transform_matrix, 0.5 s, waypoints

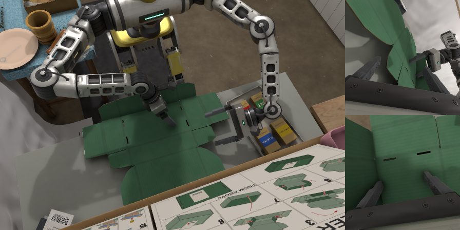R 412 -67 827, 26 37 -89, 96 -4 27, 100. L 553 52 879, -17 -94 -31, -78 -7 63, 102. Base. Camera 859 -235 1821, -39 17 -90, 37 93 1
right matrix: -0.063 0.963 0.263 0.412 0.929 -0.040 0.368 -0.067 0.365 0.267 -0.892 0.827; gripper: 0.100
left matrix: 0.609 -0.775 -0.166 0.553 -0.342 -0.067 -0.937 0.052 0.716 0.628 -0.306 0.879; gripper: 0.102
base: 0.000 0.000 0.000

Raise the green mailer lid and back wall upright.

right matrix: -0.067 0.959 0.275 0.413 0.932 -0.039 0.361 -0.067 0.357 0.280 -0.891 0.818
left matrix: 0.599 -0.780 -0.181 0.569 -0.363 -0.063 -0.930 0.047 0.714 0.623 -0.320 0.877
